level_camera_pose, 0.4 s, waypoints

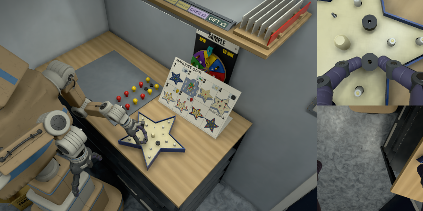R -244 840 364, 0 100 0, 41 0 91, 126, tips 0 -74 146, 0 74 147. L -60 1096 672, 54 84 -7, -13 0 -99, 19, tips 0 18 146, 0 -18 147. Base. Camera 1158, 1 77 64, 100 -1 0
R439710341500600500541500591126t500500500i500500500 L485774418554584493487500401019t500500500i500500500 B500500500

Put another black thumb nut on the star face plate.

L485776418554584493487500401004t500495499i500509497
